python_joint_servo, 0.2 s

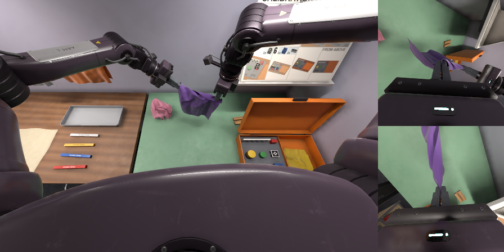R joints 124 40 -126 109 -63 19 98, 480 -170 279, 5 9 -99, 86 -51 0, 2. L joints 97 30 -111 78 -34 41 153, 570 -4 273, -9 -73 -67, -2 -68 74, 2. Torso joints 800. Base. Head -6 62. Camera 122 -6 712, 47 -5 -88, -10 -99 0
right.servo_j([2.170, 0.694, -2.207, 1.911, -1.097, 0.333, 1.707])
right.gripper.move(0.002)
left.servo_j([1.690, 0.530, -1.929, 1.366, -0.601, 0.717, 2.666])
left.gripper.move(0.002)
torso.move(0.800)
base.move(0.000, 0.000, 0.000)
head.move(-0.101, 1.079)

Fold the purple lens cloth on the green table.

right.servo_j([2.158, 0.702, -2.196, 1.908, -1.107, 0.328, 1.682])
right.gripper.move(0.004)
left.servo_j([1.706, 0.493, -1.938, 1.326, -0.639, 0.749, 2.691])
left.gripper.move(0.000)
